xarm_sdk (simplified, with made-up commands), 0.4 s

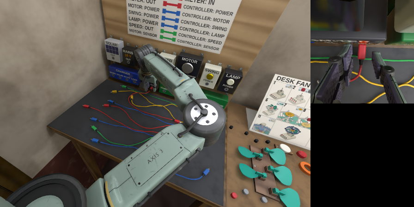R 844 76 58, 39 1 -92, 2 -100 0, 33. Base. Camera 252 -149 523, 70 22 -68, 37 -93 8
arm.set_servo_cartesian([844.1, 75.8, 57.6, -179.8, -22.8, 0.9])
arm.set_gripper_position(231)
base.move(0.0, 0.0, 0.0)

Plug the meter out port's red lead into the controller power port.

arm.set_servo_cartesian([811.0, 66.6, 76.0, -180.2, -21.8, -9.6])
arm.set_gripper_position(379)
base.move(0.2, 0.1, 0.0)
